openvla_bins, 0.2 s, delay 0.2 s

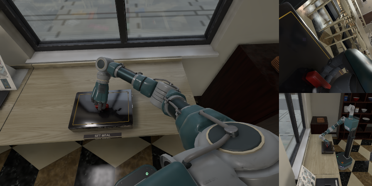R -205 67 701, -32 61 73, 6 78 -62, 11, tips 15 32 124, 24 58 126, 6 59 125, -10 42 56, -22 42 51. Base. Head -29 56. Camera 701, 0 -56 -83

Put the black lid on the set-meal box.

128 128 128 128 128 128 47 128 124 129 128 131 128 128 130 128 128 128 128 128 128 128 128 128 128 128 128
